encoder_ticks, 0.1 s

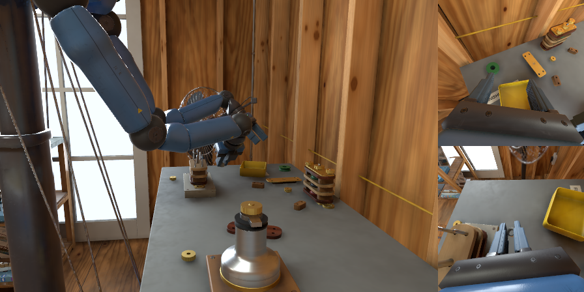R joints -29 24 71 43 -83 105, 481 183 931, -17 68 -71, 97 25 0, 17. L joints 20 20 89 38 -82 125, 652 281 997, 58 -43 -69, -61 -79 -2, 70. Torso joints 747. Base. Camera 312 -972 1227, 13 97 -20, 99 -14 0
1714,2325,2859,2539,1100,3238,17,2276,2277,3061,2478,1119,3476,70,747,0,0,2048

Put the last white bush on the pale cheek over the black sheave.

1730,2276,3023,2542,1003,3305,8,2276,2276,3062,2477,1119,3477,70,747,0,0,2048
